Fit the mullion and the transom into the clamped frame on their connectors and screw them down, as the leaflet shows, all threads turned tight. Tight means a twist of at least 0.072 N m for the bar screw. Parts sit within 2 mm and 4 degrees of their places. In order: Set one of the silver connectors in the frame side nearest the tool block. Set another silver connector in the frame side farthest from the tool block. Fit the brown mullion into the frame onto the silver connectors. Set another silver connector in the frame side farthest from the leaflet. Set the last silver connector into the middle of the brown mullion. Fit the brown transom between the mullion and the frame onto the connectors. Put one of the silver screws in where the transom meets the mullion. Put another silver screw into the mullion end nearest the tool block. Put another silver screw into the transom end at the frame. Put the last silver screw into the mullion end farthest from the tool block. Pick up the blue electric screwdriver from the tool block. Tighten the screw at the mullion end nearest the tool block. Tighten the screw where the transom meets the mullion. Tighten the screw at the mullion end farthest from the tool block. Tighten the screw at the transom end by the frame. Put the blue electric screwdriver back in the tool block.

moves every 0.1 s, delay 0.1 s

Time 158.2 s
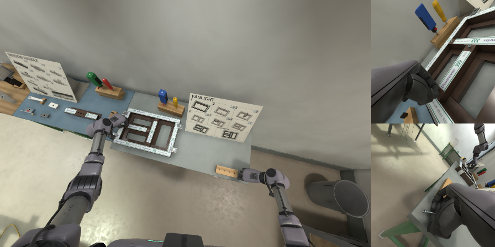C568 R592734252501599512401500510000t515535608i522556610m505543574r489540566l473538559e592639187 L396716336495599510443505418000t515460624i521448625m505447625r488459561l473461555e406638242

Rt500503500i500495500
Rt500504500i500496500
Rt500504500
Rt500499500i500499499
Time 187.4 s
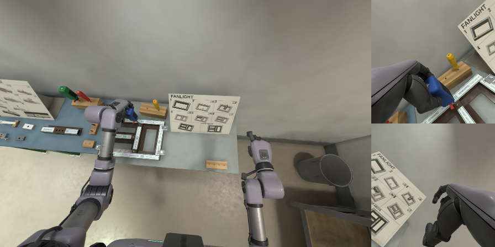C569 R576662290510579561492440580031t515514610i524578611m505543574r489540566l473538560e562642162 L418675334501600501478501402036t516478624i523427626m505427626r488434622l468433609e415645232

hold
hold
hold
L501504499499501500500
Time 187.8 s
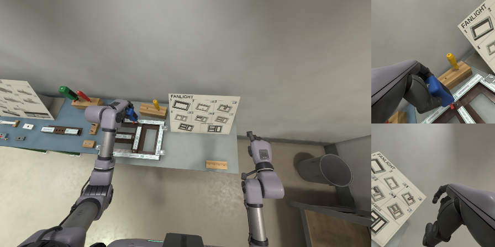C569 R576662290510579561492440580031t515514610i524578611m505543574r489540566l473538560e562642162 L418676334501600501478501402036t516478624i523427626m505427626r488434622l468433609e415645232

hold
hold
L500505498
L501499500500500500500t501460484
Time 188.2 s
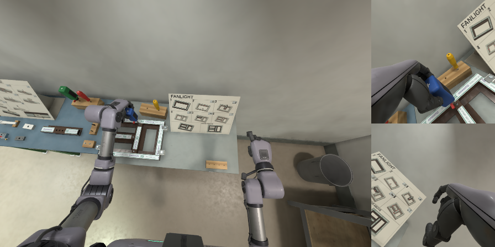C569 R576662290510579561492440580031t515514610i524578611m505543574r489540566l473538560e562642162 L418676334501600500478500402035t519478624i523427626m505428625r488434622l468433609e415645232

L501499500
hold
L501500500
Lt497460484m500514495
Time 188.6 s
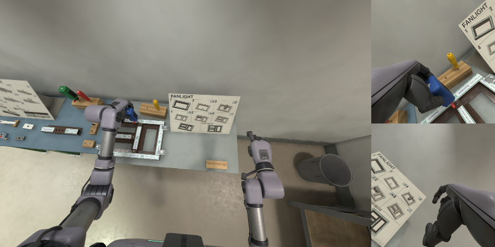C569 R576662290510579561492440580031t515514610i524578611m505543574r489540566l473538560e562642162 L418675334501600500479500402035t520478624i523427626m505429625r488434622l468433609e415645232

L501500500500499500500
L500499500500492500500
L500497500500488500500
L500491500500487500500
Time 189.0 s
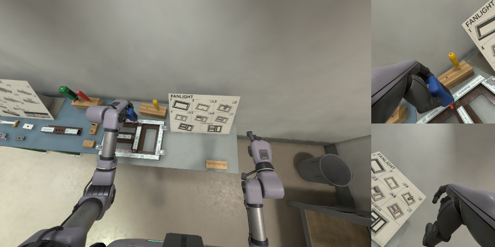C569 R576662290510579560492440580031t515514610i524578611m505543574r489540566l473538560e562642162 L418675334502600500488500401036t515478624i523427626m505427626r488434622l468433609e417646232

L499485498500489500500
L496481492500491500500t506461485i498525492m500518494
L492485480500490500500
L486492462500485500500t509461485m500519493
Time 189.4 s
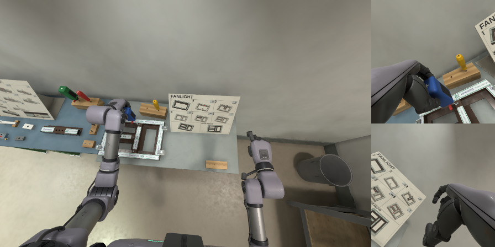C569 R576662290510579561492440580031t515514610i524578611m505543574r489540566l473538560e562642162 L417669331502600501504501400036t511477624i523428626m505426626r488434622l468433609e420647231

L483498453500481500500
L485504459500483500500
L489507471500488500500
L495509486499494500500
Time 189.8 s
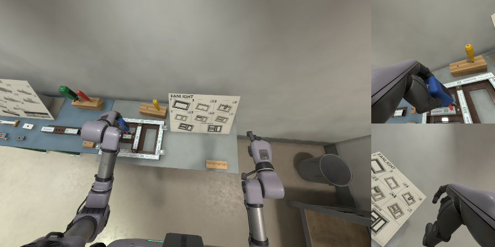C569 R576662290510579560492440580031t515514610i524578611m505543574r489540566l473538560e562642162 L411670313502600502529501404036t513478624i523428626m505426626r488434622l468433609e414648214

L499509496
L500505501
hold
Lt508461485m500518494
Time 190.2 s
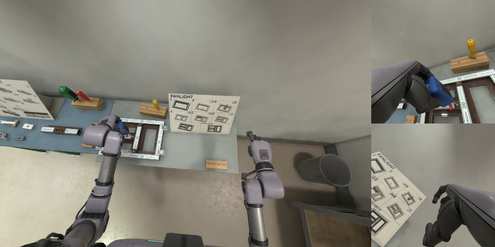C569 R576662290510579560492440580031t515514610i524578611m505543574r489540566l473538560e562642162 L410673311502600501532500405036t513478624i523428626m505426626r488434622l468433609e414648209

hold
L500500500
L500501501
L501502501
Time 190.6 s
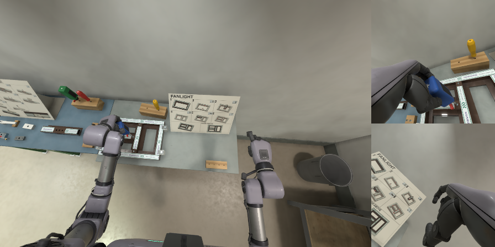C569 R576662290510579560492440580031t515514610i524578611m505543574r489540566l473538560e562642162 L410673311502600501532500405036t515478624i523428626m505427626r488434622l468433609e414648210

L501502501500500499500
L500502500
L499502500
hold
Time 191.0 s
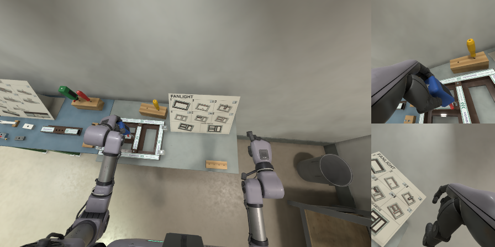C569 R576662290510579561492440580031t515514610i524578611m505543574r489540566l473538560e562642162 L410674312502600501532500405036t515478624i523428626m505427626r488434622l468433609e414648210

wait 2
L501503499
L501504499
L501505498
hold
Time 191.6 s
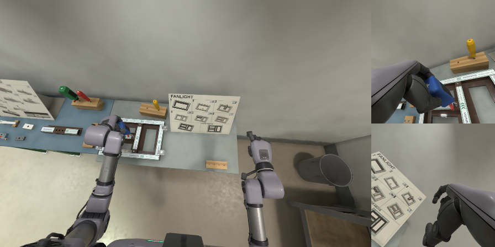C569 R576662290510579561492440580031t515514610i524578611m505543574r489540566l473538560e562642162 L410674312502600501532500405036t515478624i523428626m505427626r488434622l468433609e414648209

L500506497500501500500
L501505498
hold
hold
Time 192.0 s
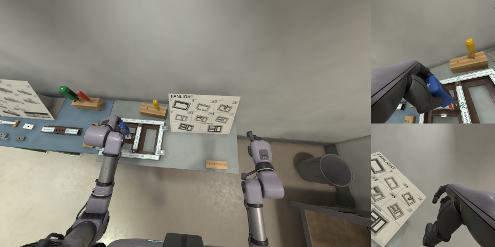C569 R576662290510579561492440580031t515514610i524578611m505543574r489540566l473538560e562642162 L410674311502600501531500405036t515478624i523427626m505427626r488434622l468433609e414648209

L500504498
hold
L500505498
hold
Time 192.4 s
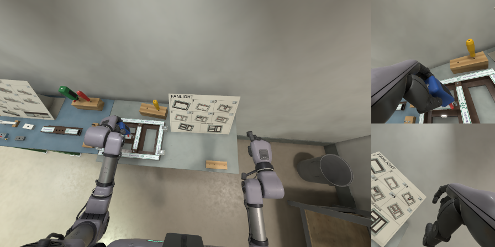C569 R576662290510579561492440580031t515514610i524578611m505543574r489540566l473538560e562642162 L410674311502600502531501405036t515478624i523427626m505427625r488434622l468433609e414648208

hold
hold
L501505499500501500500
hold
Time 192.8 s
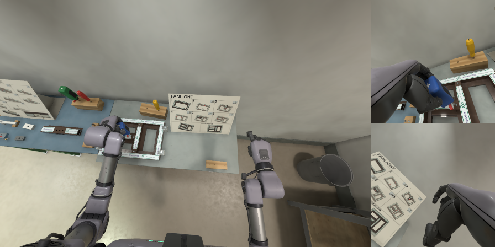C569 R576662290510579561492440580031t515514610i524578611m505543574r489540566l473538560e562642162 L410674311502600501531500405036t515478624i523427626m505427625r488434622l468433609e414648209

hold
hold
hold
hold
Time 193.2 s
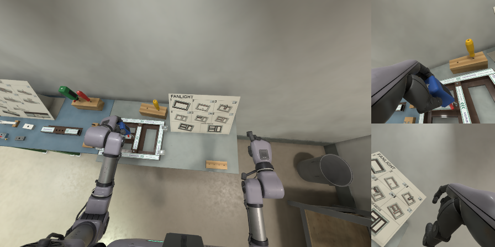C569 R576662290510579561492440580031t515514610i524578611m505543574r489540566l473538560e562642162 L410675311502600502530501405036t515478624i523427626m505427625r488434622l468433609e414648208

L500505499
hold
hold
hold
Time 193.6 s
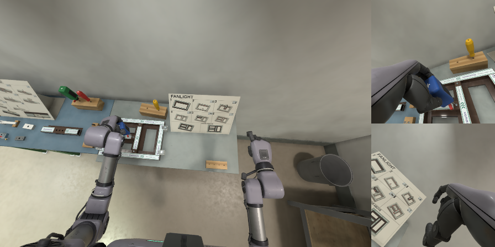C569 R576662290510579561492440580031t515514610i524578611m505543574r489540566l473538560e562642162 L410675311502600501530501405036t515478624i523427626m505427625r488434622l468433609e414648208

L500505498499501500500
hold
hold
hold
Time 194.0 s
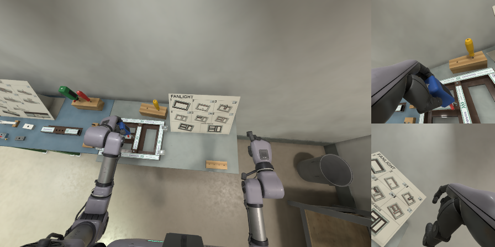C569 R576662290510579561492440580031t515514610i524578611m505543574r489540566l473538560e562642162 L410675311502600501529500404036t515478624i523427626m505427626r488434622l468433609e414648208

L501505499
hold
hold
hold
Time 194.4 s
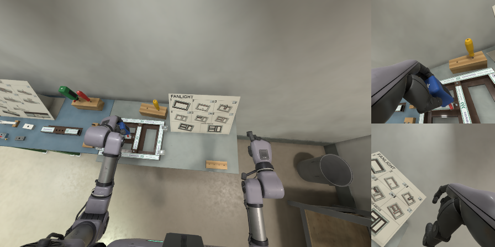C569 R576662290510579561492440580031t515514610i524578611m505543574r489540566l473538560e562642162 L410675311502600501529501404036t515478624i523427626m505427625r488434622l468433609e414648208

hold
hold
L500505498
L500505499500501500500i498526491m500516494
